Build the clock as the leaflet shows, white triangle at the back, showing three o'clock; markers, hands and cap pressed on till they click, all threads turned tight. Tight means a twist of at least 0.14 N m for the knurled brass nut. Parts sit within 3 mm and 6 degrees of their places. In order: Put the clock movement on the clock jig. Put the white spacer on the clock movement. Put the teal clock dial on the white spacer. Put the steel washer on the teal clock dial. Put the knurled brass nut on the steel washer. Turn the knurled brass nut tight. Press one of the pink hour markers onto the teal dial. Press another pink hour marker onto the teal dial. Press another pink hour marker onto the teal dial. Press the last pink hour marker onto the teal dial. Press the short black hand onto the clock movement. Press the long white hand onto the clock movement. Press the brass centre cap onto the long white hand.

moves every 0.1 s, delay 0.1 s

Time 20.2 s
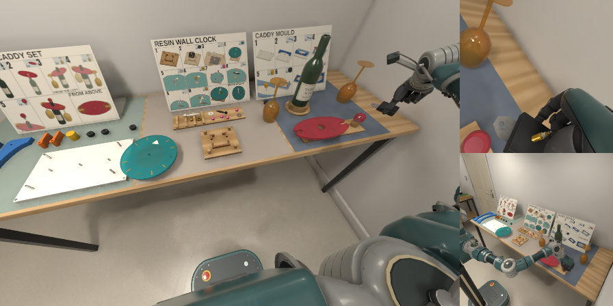C553 R649589371500600500579500562034t515512624i515578625m506545563r490543556l478542551e616553274 E486553

R448502483500514500500
R446506483500514500500
R445508484500514500500
R445509484500515500500
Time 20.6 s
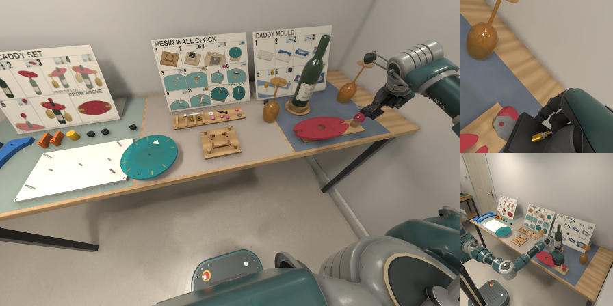C553 R631591366501600501588499547034t515512624i515578625m506545563r490543556l478542551e617553270 E486553

R444509484499515500500
R444509485499514500500
R444507487499513501500
R443507489499511501500
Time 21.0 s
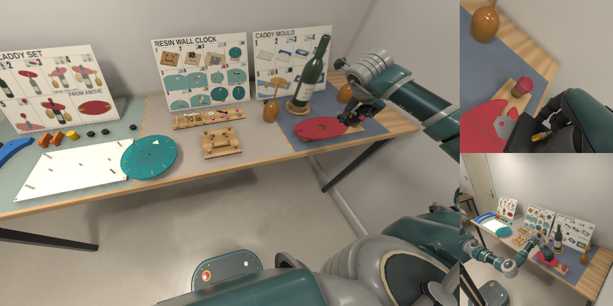C553 R608594360501600501596499528034t515512624i515578625m506545563r490543556l478542551e616554274 E486553

R443507493e488503525
R442506496500500500500
R442504498500497500500
R442505500499496501500
